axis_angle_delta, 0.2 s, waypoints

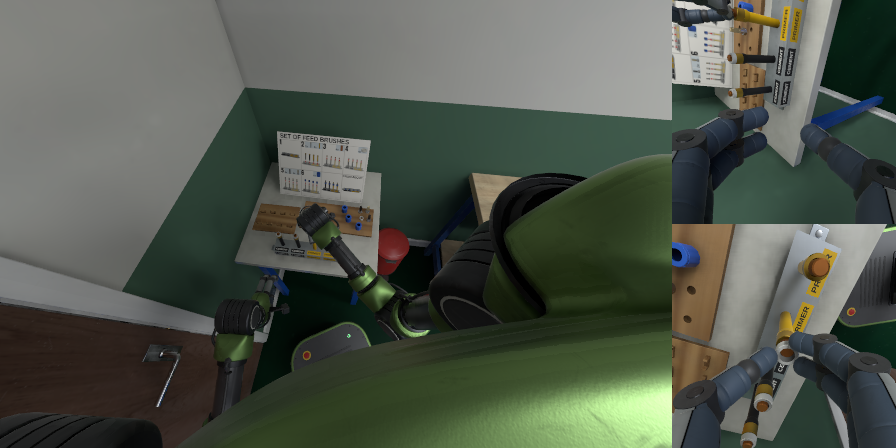R 493 -94 157, 1 2 -100, -100 8 -1, 10, tips 0 -14 145, 12 13 147, -12 14 147. L 350 93 193, 67 -33 -66, -60 29 -75, 26, tips 0 22 145, 12 -21 147, -12 -21 147. Base. Head -22 60. Camera 93 -25 924, 46 -19 -86, -38 -92 0

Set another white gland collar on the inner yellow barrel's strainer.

right position: 0.0 0.0 -1.0; gripper: 0.0; thumb: 0.0 0.3 -0.1; index: 0.0 -0.1 0.0; middle: 0.0 -0.2 -0.1
left position: 0.0 0.0 0.0; gripper: 2.6; thumb: 0.0 0.0 0.0; index: 0.0 0.0 0.0; middle: 0.0 0.0 0.0
base: 0.0 0.0 0.0
head: 0.2 -0.1
